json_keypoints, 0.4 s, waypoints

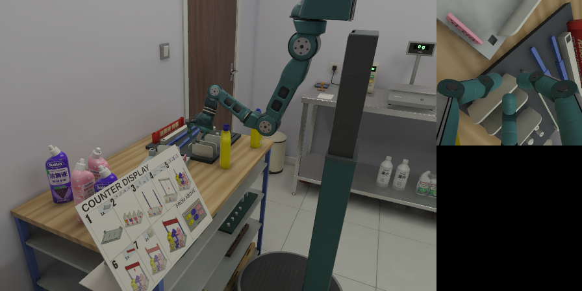R 524 29 126, 51 -14 -85, 38 -85 37, 21, tips 0 -19 152, 16 9 153, -16 9 153. Base. Camera -140 1268 718, 37 -84 -41, -91 -41 2
{"arm": {"points": [462.3, 46.5, 227.6, 515.9, 46.6, 118.3, 531.7, 11.7, 133.8], "thumb": [0.0, -19.2, 152.5], "index": [16.4, 9.5, 152.8], "middle": [-16.2, 9.4, 152.5]}, "base": [0.0, 0.0, 0.000]}

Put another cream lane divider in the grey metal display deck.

{"arm": {"points": [474.7, -3.0, 229.5, 514.8, 11.0, 115.3, 518.4, -30.2, 119.1], "thumb": [0.0, -19.3, 152.9], "index": [16.4, 9.3, 152.9], "middle": [-16.1, 9.4, 152.6]}, "base": [-0.1, 0.0, 0.000]}
